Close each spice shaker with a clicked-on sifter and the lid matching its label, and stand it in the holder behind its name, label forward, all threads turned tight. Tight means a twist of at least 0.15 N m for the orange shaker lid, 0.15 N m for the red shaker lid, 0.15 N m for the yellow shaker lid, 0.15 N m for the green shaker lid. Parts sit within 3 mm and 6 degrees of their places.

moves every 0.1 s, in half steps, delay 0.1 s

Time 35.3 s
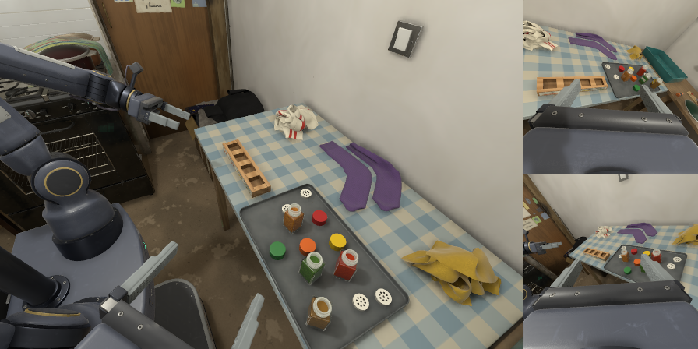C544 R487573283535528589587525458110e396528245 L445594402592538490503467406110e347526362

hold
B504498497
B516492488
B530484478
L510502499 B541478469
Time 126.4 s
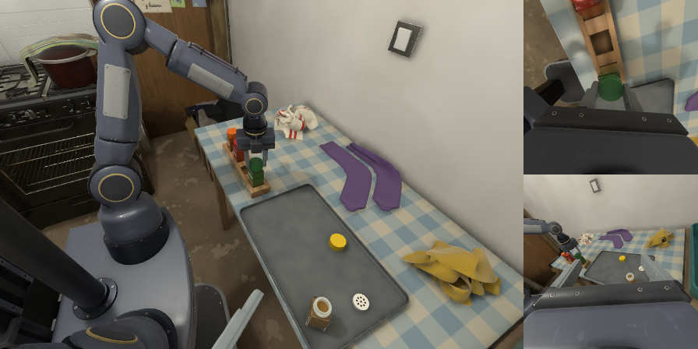C544 R513573268547528584581525447110e416528242 L497632396501600501600499509043e429533395

hold
L497498501
hold
hold
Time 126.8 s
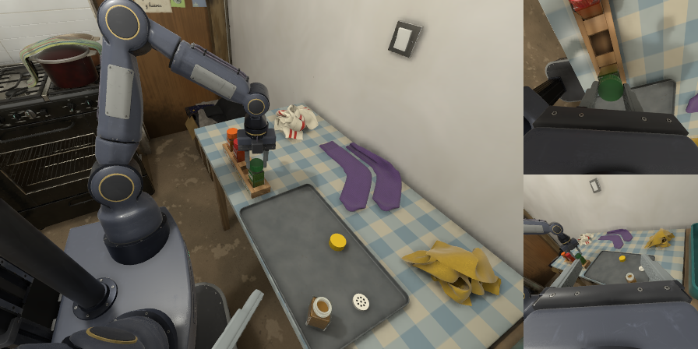C544 R513573268547528584581525447110e416528242 L497633397500600500600500509043e430534395

hold
L498504499
L498512499
L498512499
L498506499500500500514
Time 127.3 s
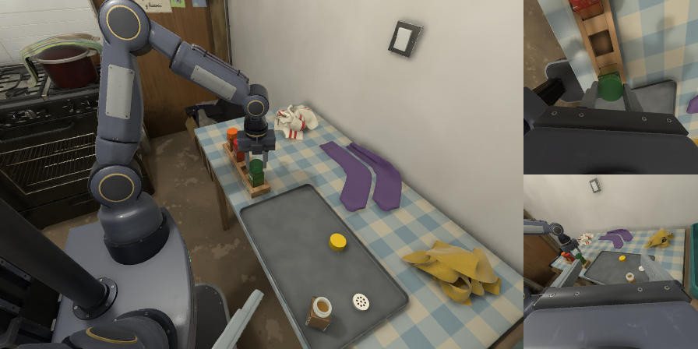C544 R513573268547528584581525447110e416528242 L497634397500600500600500509043e431534395

hold
hold
hold
hold
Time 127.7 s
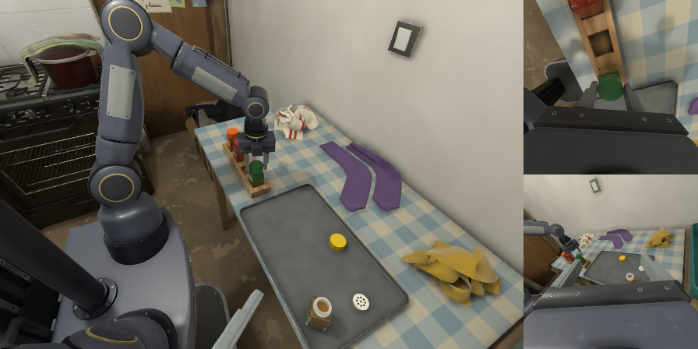C544 R513573268547528584581525447110e416528242 L497635397500600500600500509055e431534396

hold
L500500500500496500500
L500500500500474500500
L498498499498450499500
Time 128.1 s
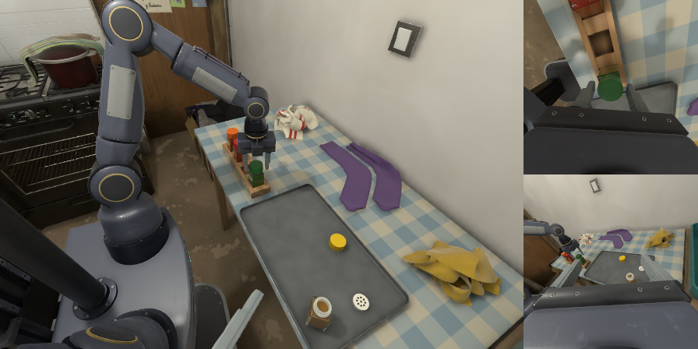C544 R513573268547528584581525447110e416528242 L497635397500600500599500512057e431534396

L498498499500424500500
L497498501500406500500
L498500499501400498500
L497498501501396498500
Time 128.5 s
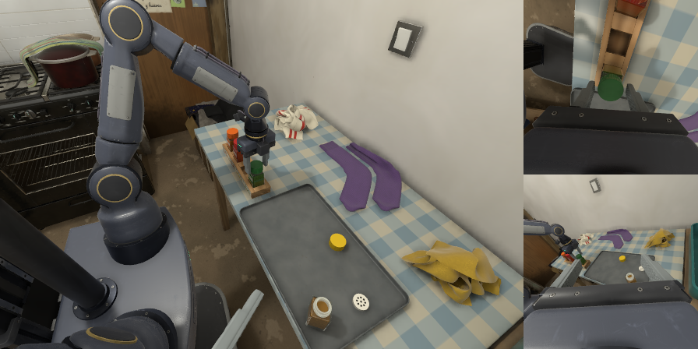C544 R513573268547528584581525447110e416528242 L497635397500600500576500566057e432533394

L500498500500398500500
L500498500500398500500
L498500499500398500500
L498498499500396500500
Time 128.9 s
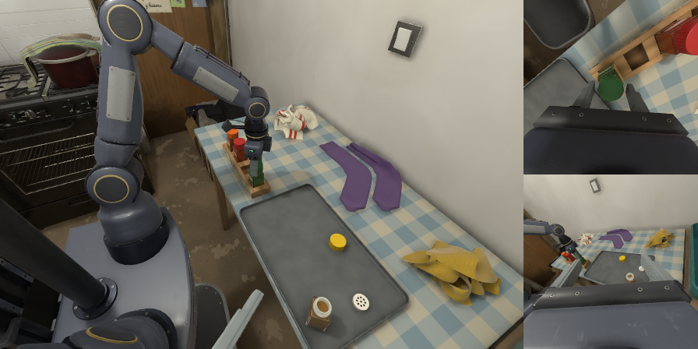C544 R513573268547528584581525447110e416528242 L497635397500600500511500599057e433532391

L497498501500398500500
L497500501500398500500
L498500499500398500500
L500498500500398500500
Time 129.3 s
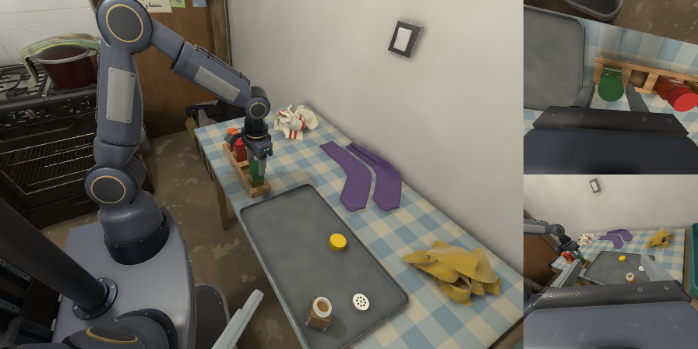C544 R513573268547528584581525447110e416528242 L497635397500600500440500580057e434531387

L500498500501396498500
L498500499501398498500
L496500499500400500500
L497498501498396499500
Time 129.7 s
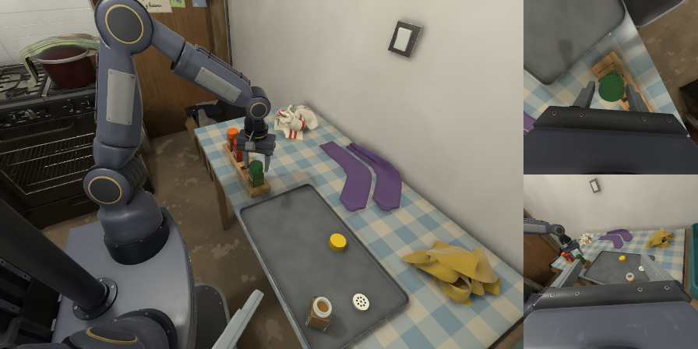C544 R513573268547528584581525447110e416528242 L497635397500600500401500516057e435530384

L498498499500398500500
L498500499500402500500
L498500499500416500500
L497498501501436498460
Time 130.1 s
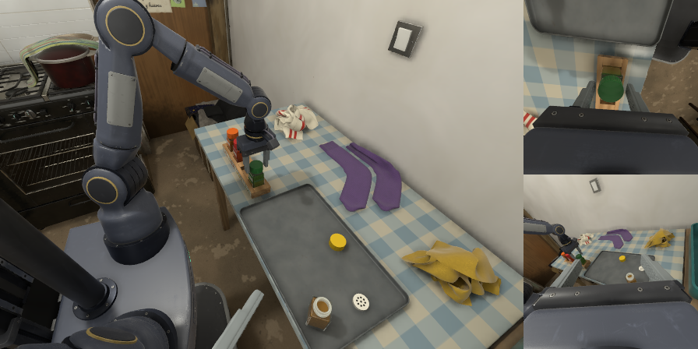C544 R513573268547528584581525447110e416528242 L497635397500600500415500447057e437529380

L500498500501464498460
L498498499500488500460
hold
hold
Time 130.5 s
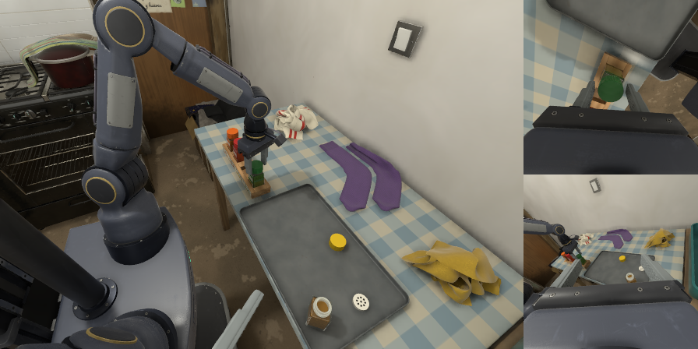C544 R513573268547528584581525447110e416528242 L497635397500600500430500429050e438529378

L497500501500500500460
L497500501500504500490
L500502500500526500490
L500506500500554500490
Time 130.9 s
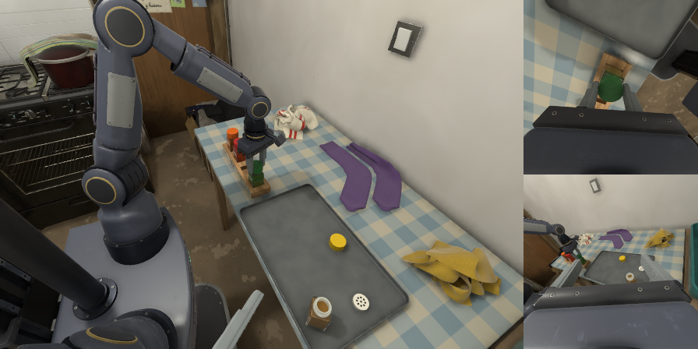C544 R513573267547528584581525447110e416528242 L497635397500600500428500431043e438529378

L500510500500582500500
L499512502500598500500
L499512502500608500500
L500512500500608500500
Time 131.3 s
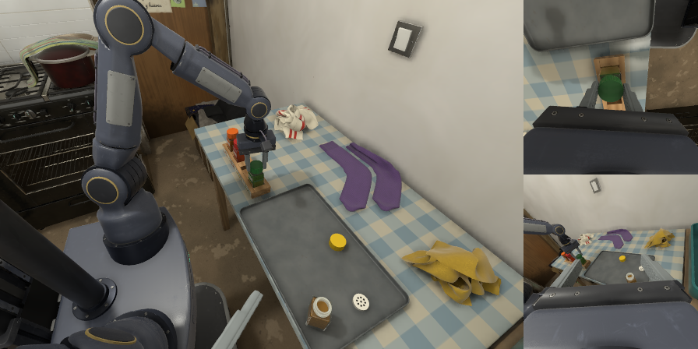C544 R512573267547528584581525447110e416528242 L497635397500600500401500484043e437529381

L500512500500612500500
L500512500500610500500
L502512501500608500500
L502512501500610500500
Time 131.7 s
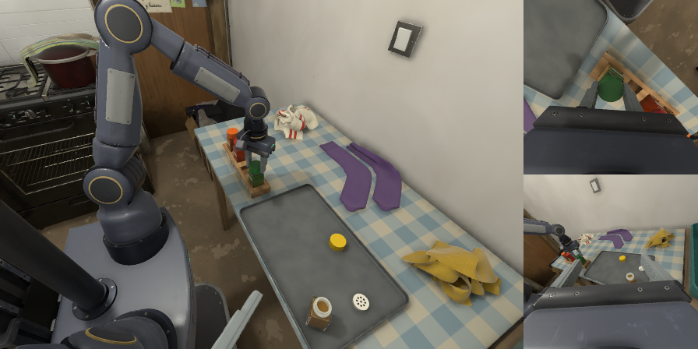C544 R512573267547528584581525447110e416528242 L497635397500600500420500559043e435530385

L502512501500612500500
L502512501500612500500
L502512501500610500500
L501512498500610500500
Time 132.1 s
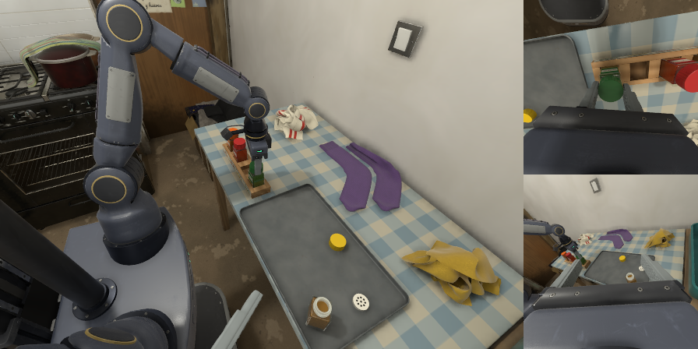C544 R512573267547528584581525447110e416528242 L497635397500600500487500599043e434532389

L501512498500610500500
L501512498500612500500
L501512498500610500500
L501512498500610500500
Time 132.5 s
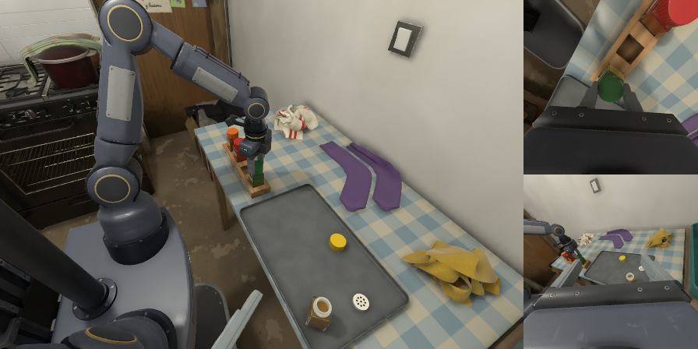C544 R512573267547528584581525447110e416528242 L497635397500600500561500579043e433533392

L501512498500610500500
L501512498498610499500e498514525
L501512498498610499500
L499512497500610500500
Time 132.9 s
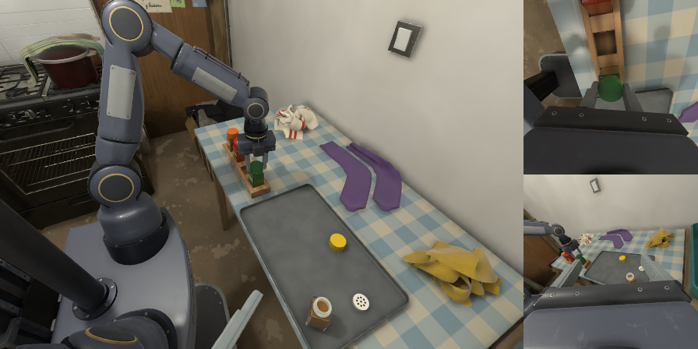C544 R512573267547528584581525447110e416528242 L497636397500600500599500512043e431535396

L499512497500598500500
L499512497500588500500
L498512499500568500500
L498512499500552500500
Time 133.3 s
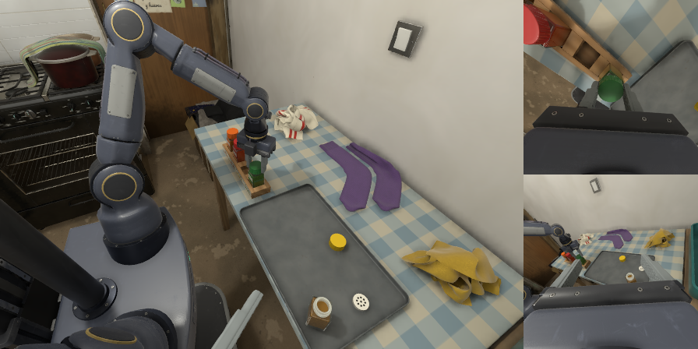C544 R512573267547528584581525447110e416528242 L497636397500600500585500448043e430536399

L498512499500528500500
L498512499500512500500
hold
hold
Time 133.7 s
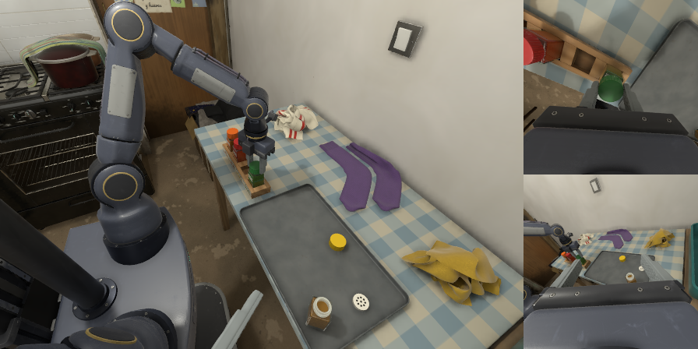C544 R512573267547528584581525447110e416528242 L497636397500600500575500434043e430537400

L498506499500502500510
L498502499500502500514
L498500499
hold
hold
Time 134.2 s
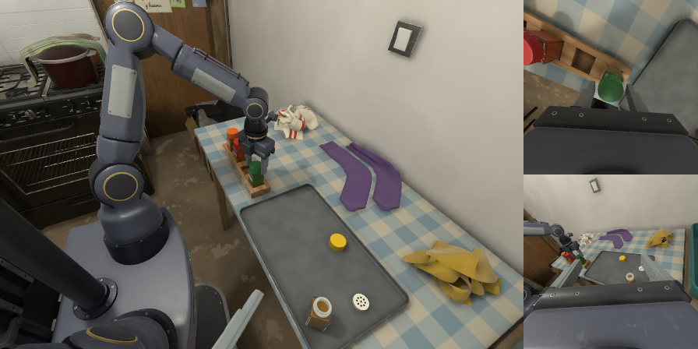C544 R513573268547528584581525447110e416528242 L497636397500600500575500434057e430537400

L498496499
L498486499
L501472498
L503456495498496499500
L506446487497484498500
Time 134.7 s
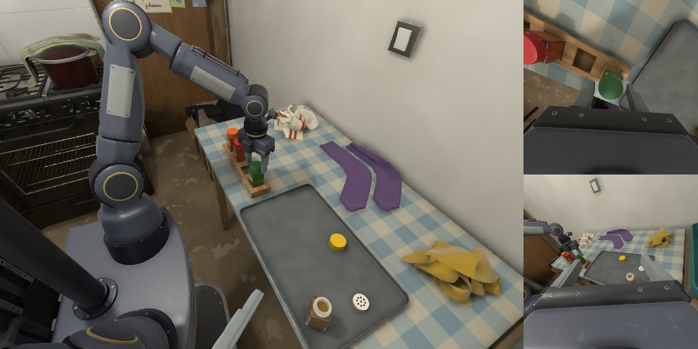C544 R513573268547528584581525447110e416528242 L497633397500600500575500434057e429536399

L521454466491454496500
L536476442483424496500
L549490427477404499500
L553496420474394502500
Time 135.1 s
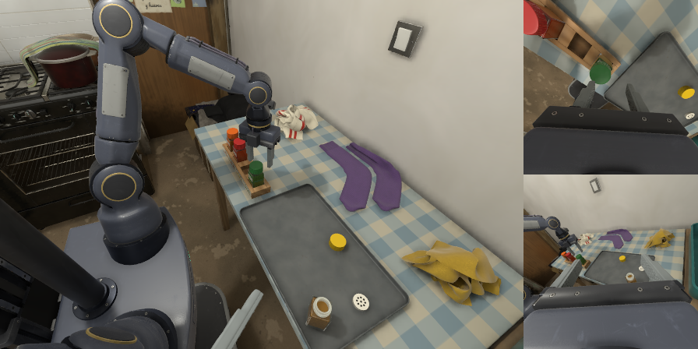C544 R512573268547528584581525447110e416528242 L501624390503600494592494460057e428534397

L555498417472390506500
L557498415467390509500
L553496420467394514500
L553498420465394517500
